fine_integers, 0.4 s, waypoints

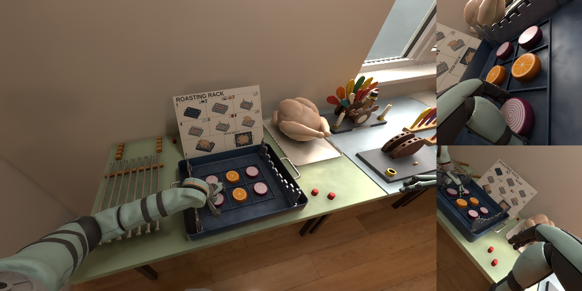R 440 -368 252, -5 19 -98, 77 64 9, 80, tips 12 -7 104, 17 85 105, 3 85 106. L 459 139 21, 0 1 -100, -97 26 0, 78, tips 13 6 104, 18 -85 106, 4 -83 106. Base. Head 16 37. Camera 134 22 629, 70 22 -68, 27 -96 -3
44024,-36768,25227,-12661,-27310,-2327,7963,1247,-690,10428,1745,8546,10535,314,8520,10570,45935,13894,2086,-19133,24848,39,7769,1290,642,10444,1808,-8519,10557,373,-8256,10557,0,0,0,2755,6430

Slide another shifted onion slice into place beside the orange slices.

44059,-36772,25197,-12660,-27306,-2306,7979,1248,-705,10477,1740,8541,10537,319,8539,10568,46023,13931,2368,-19138,24844,43,7955,1300,801,10463,1796,-8558,10521,294,-8771,10463,-20,-9,2,2750,6434
